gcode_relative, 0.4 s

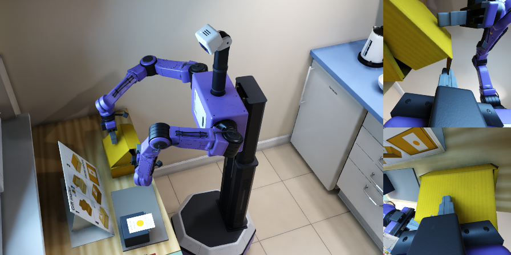R 534 -158 147, -8 33 -94, 11 -93 -34, 0. L 417 -76 159, -5 -100 -4, -22 -3 98, 2. Base. Camera 539 1340 1629, -20 -70 -69, -97 24 3

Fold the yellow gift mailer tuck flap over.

T2 G91 G1 X11.3 Y1.5 Z-18.1 A3.2 B-23.5 C-0.6 S0.5
